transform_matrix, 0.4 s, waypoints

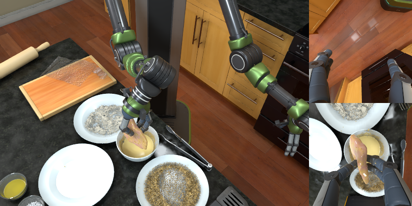R 649 -42 1047, 6 -8 -99, -60 79 -10, 10, tips 0 -11 145, 12 15 147, -12 18 146. L 443 593 775, 0 0 -100, -100 0 0, 126, tips 0 75 145, 12 -74 147, -12 -74 147. Camera 1198 56 1809, -66 -4 -75, -7 100 1
right matrix: -0.798 -0.599 0.064 0.649 -0.602 0.794 -0.083 -0.042 -0.001 -0.105 -0.994 1.047; gripper: 0.010; thumb: 0.000 -0.011 0.145; index: 0.012 0.015 0.147; middle: -0.012 0.018 0.146
left matrix: 0.000 -1.000 -0.002 0.443 -1.000 0.000 -0.001 0.593 0.001 0.002 -1.000 0.775; gripper: 0.126; thumb: 0.000 0.075 0.145; index: 0.012 -0.074 0.147; middle: -0.012 -0.074 0.147

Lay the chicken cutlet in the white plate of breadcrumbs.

right matrix: -0.591 -0.791 0.160 0.689 -0.807 0.579 -0.119 -0.003 0.002 -0.200 -0.980 1.070; gripper: 0.000; thumb: 0.000 0.001 0.139; index: 0.012 0.002 0.143; middle: -0.012 0.012 0.144
left matrix: 0.000 -1.000 -0.001 0.442 -1.000 0.000 0.000 0.593 0.000 0.001 -1.000 0.775
